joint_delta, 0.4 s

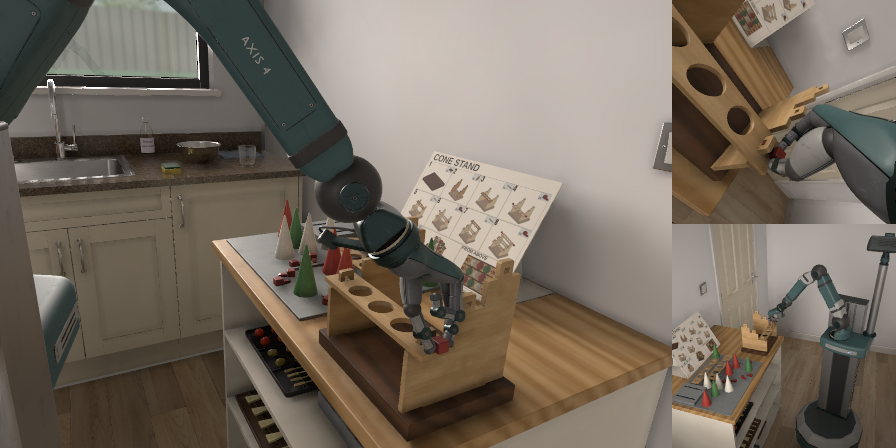R joints 97 27 117 -6 -24, -9 -548 147, -26 -9 -96, 21 -98 3, 7, tips 15 31 124, 15 62 126, 7 45 63. Torso joints 722. Base. Camera -490 -259 473, 91 -27 -31, -28 -96 4

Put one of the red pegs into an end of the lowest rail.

R500495500505500502t500500500i500502500m500500501 B500500500
